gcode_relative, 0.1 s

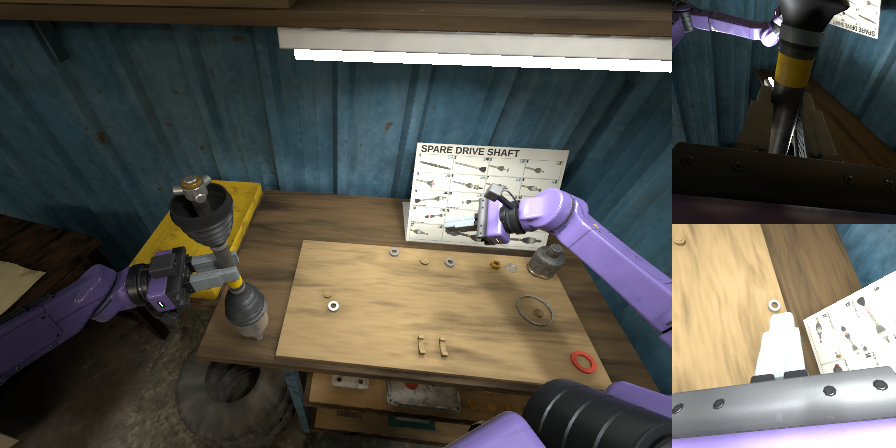R 479 -487 203, 66 42 -62, 72 -57 39, 0. L 491 10 290, -16 -99 1, 99 -16 1, 25. Base. Head -23 45. Camera 126 -32 714, 65 -28 -71, -40 -92 0

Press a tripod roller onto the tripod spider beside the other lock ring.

T1 G91 G1 X-0.9 Y-1.0 Z-1.8 A0.3 B0.2 C-0.7 S40.0
T2 G91 G1 X0.0 Y0.0 Z0.0 A0.0 B0.0 C0.0 S14.5
